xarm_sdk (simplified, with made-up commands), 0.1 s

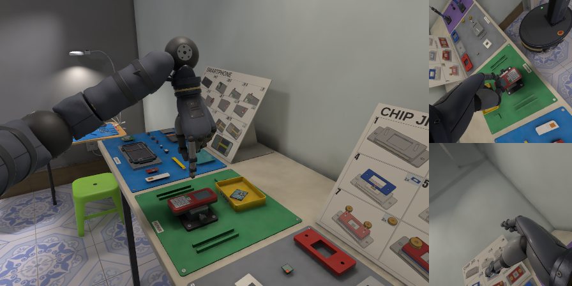R 532 -84 284, 52 85 9, 76 -51 41, 96, tips 15 -12 123, 21 106 124, 4 106 125, -13 107 122, -28 104 102. L 429 576 137, -5 41 -91, -23 88 41, 0, tips 33 -78 94, 29 -110 122, 5 -40 64, -10 -38 59, -22 -37 55. Camera 314 -10 406, 28 88 -38, 95 -30 1
right.set_servo_cartesian([531.7, -83.8, 284.3, 77.2, -65.4, 159.8])
right.set_gripper_position(850)
right.move_thumb(14.9, -12.0, 123.1)
right.move_index(21.1, 105.6, 124.2)
right.move_middle(3.9, 106.3, 125.3)
right.move_ring(-12.6, 106.7, 121.6)
right.move_little(-28.1, 104.3, 102.2)
left.set_servo_cartesian([428.9, 575.8, 137.2, 155.7, 3.0, -166.9])
left.set_gripper_position(0)
left.move_thumb(32.9, -78.1, 94.2)
left.move_index(29.2, -110.0, 121.6)
left.move_middle(5.4, -40.0, 63.6)
left.move_ring(-10.0, -38.0, 58.5)
left.move_little(-21.8, -37.4, 54.9)

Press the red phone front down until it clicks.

right.set_servo_cartesian([531.0, -84.0, 284.5, 77.1, -65.3, 159.9])
left.set_servo_cartesian([419.7, 568.3, 166.7, 160.1, 8.6, -167.9])
left.move_thumb(32.9, -78.0, 94.1)
left.move_index(30.0, -110.5, 121.0)
left.move_middle(5.4, -40.0, 63.5)
left.move_ring(-10.1, -38.1, 58.3)
left.move_little(-21.6, -37.4, 54.9)
